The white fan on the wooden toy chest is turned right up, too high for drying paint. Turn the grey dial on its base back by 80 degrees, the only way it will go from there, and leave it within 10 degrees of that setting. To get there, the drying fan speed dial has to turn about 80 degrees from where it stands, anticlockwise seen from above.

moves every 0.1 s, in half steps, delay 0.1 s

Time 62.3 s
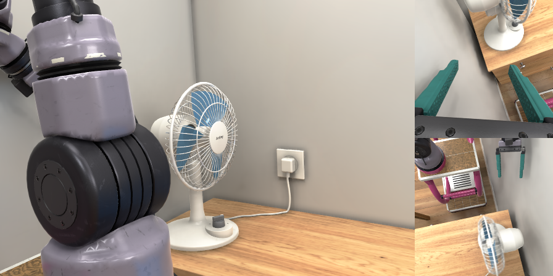C511 R429530500541573554553529420080e451429401

R499498499
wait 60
R519490506500498500500
R539480514500496500500
R560468523501494501500
R572462525503492500500
R585456529503490500500
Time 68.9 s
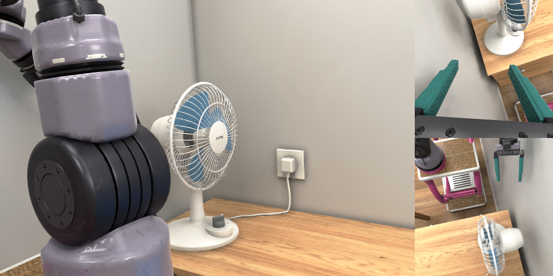C511 R436527503540573555555529422080e455428399

R592454527504490498500
R596454529504490498500
R599456526506488497500
R599458523506488497500
R598460520507488495500
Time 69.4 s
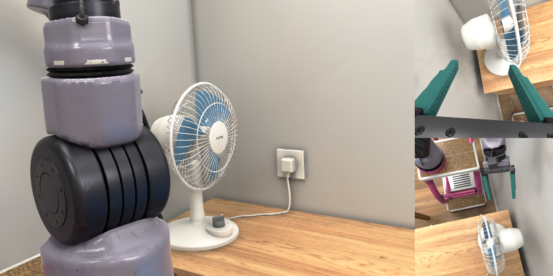C511 R460516510535571561562531428080e468427390

R601464520508488494500
R603468518510488493500
R605472516510488493500
R607478514508488491500e522502485
R608486513508486488500
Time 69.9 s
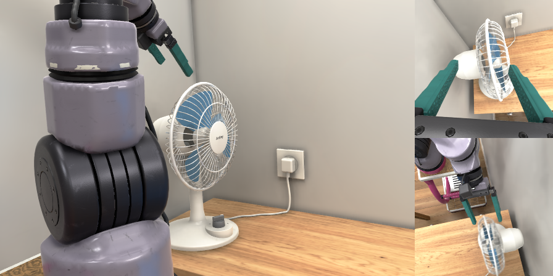C511 R486508516531565569571532437080e475427383

R607496511507484487500
R606510506505480486500
R602524502504478484497
R590544493499474483500
R574562487496468483487
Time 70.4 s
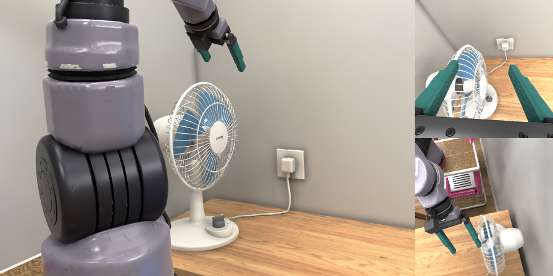C511 R514509518527558577583526451080e476427385

R553578481491466486500
R536590479488466486483
R519598479490464488500
R510604480491464489494
R502606483493464490500
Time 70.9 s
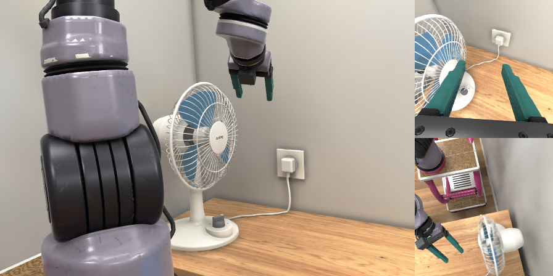C511 R528530513511561578596512476057e467430410

R495608487494464492500
R488610492498464493500
R480608495501466496500
R470604500506466497500
R463602504507466498500e549578603
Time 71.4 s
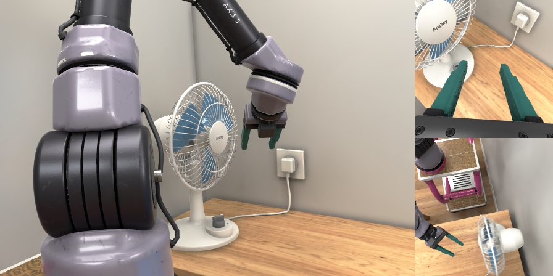C511 R526561511490564576599504510051e475446447

R456602509511468500500e551584596
R452596510513470501500e553586584
R451586509513472501500
R451574509513476501500
R456554509513482501500
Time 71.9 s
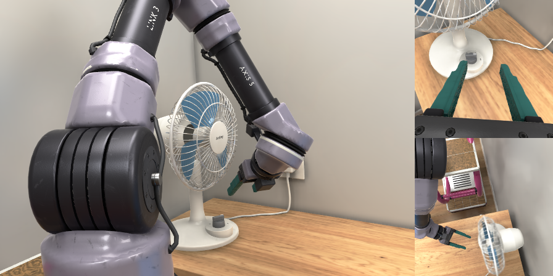C511 R516584513471557577594502534051e486464465

R468538506510486501500
R482518502
R493506499
hold
hold
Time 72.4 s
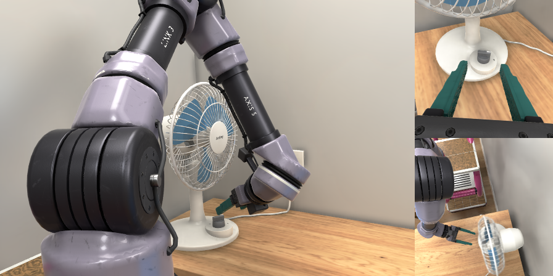C511 R510593514463552577590500544051e491473471

hold
hold
R497496497
R497494497
hold
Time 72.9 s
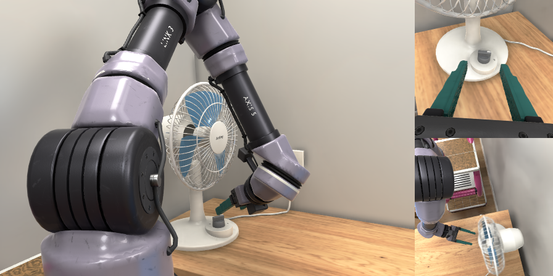C511 R509593514463552577590500544051e491473471

hold
hold
hold
hold
hold
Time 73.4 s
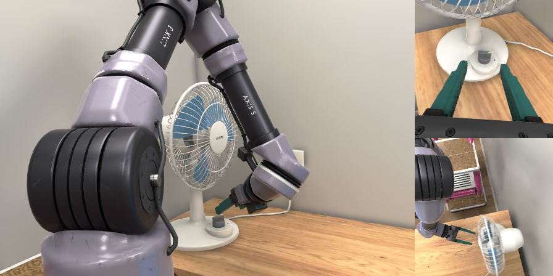C511 R509593514463552577590500544051e490473471

hold
hold
hold
hold
hold
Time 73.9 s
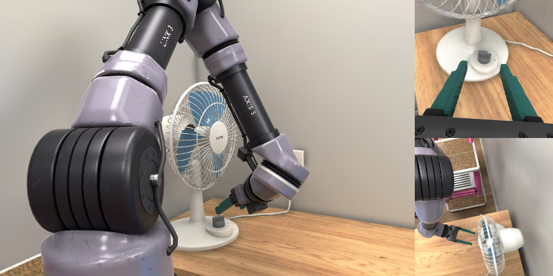C511 R509593514463552577590500544051e490473471

hold
hold
hold
hold
hold
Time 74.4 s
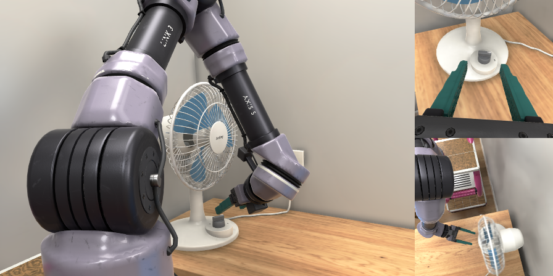C511 R509593514463552577590500544051e490473471

hold
hold
hold
hold
hold
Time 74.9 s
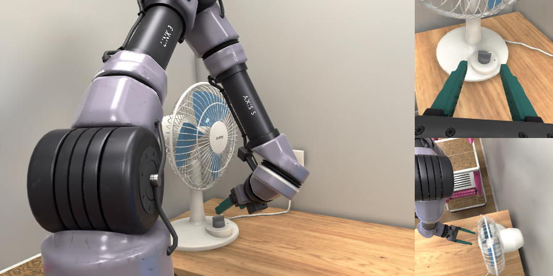C511 R509593514463552577590500544051e490473471

hold
hold
R491514516500500500494
R483532536
R475542551
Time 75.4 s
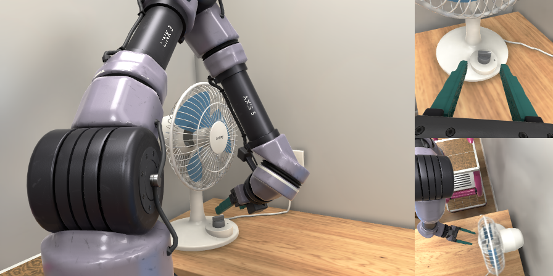C511 R509594515463552577590500544051e490473472

R474542555
R474540555501502499500
R477534549
R482522535
R488512522
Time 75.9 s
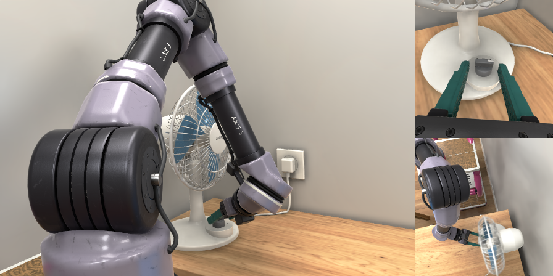C511 R503605530463551577590500543045e486484479

R493506510
hold
hold
R497496497500500500460
R499496499500500500460
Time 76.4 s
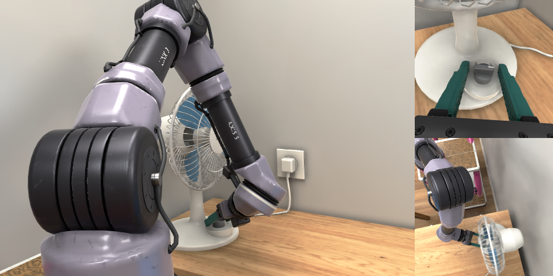C511 R502607532463552577590500543045e485485480

R499496499500500500460
hold
hold
R499498499500500500490
R499498499500500500490
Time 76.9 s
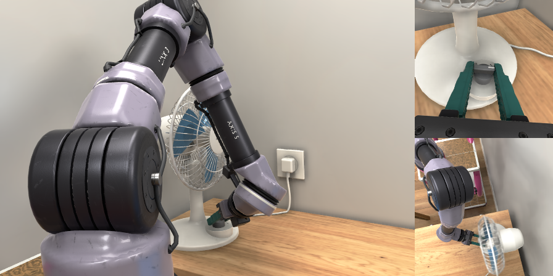C511 R501606532463552577590500543030e485485480

R499498499500500500490
hold
hold
hold
hold
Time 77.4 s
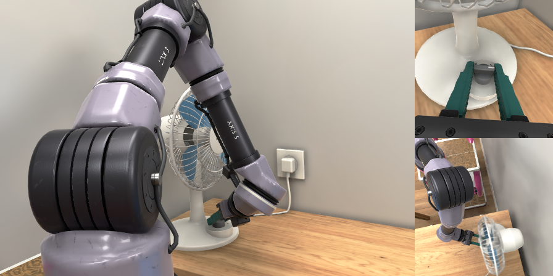C511 R501606532463552577590500543030e485485480

hold
hold
hold
hold
hold
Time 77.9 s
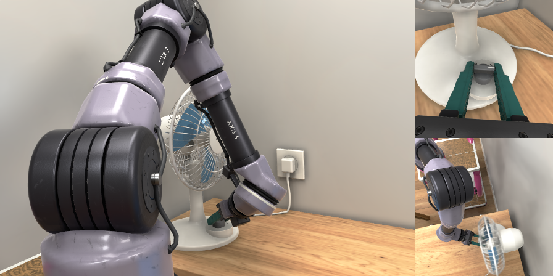C511 R501606532463552577590500543030e485485480

hold
hold
hold
hold
hold
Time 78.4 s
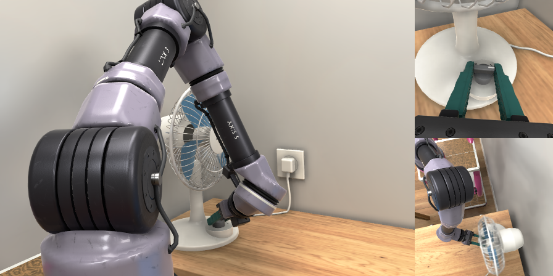C511 R501606532463552577590500543030e485485480

R499498499500492500500
R497498497500482500500
R497498497500472500500e513518507
R497498497501468501500
R497498497501464501500
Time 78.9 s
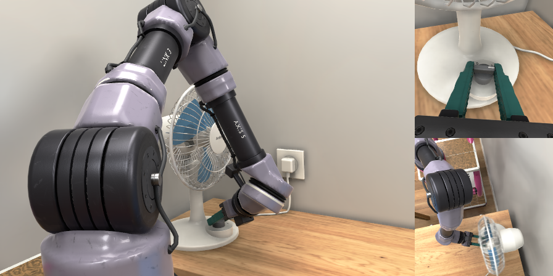C511 R501606532455552573585500553030e487486481

R497498497500462500500
R497498497500462500500
R497498497500462500500
R497498497501460501500
R498498496501460501500
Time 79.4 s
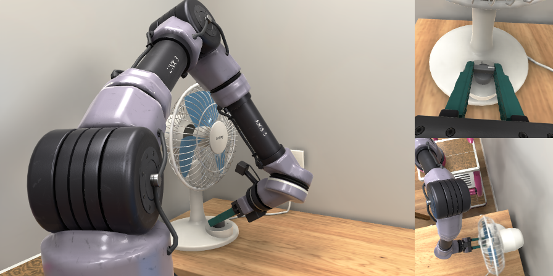C511 R501606531433552553562500578030e492492482

R498498496501462501500
R500498497500462500500
R500498497500460500500
R500498497500460500500e510536509
R500498497500462500500
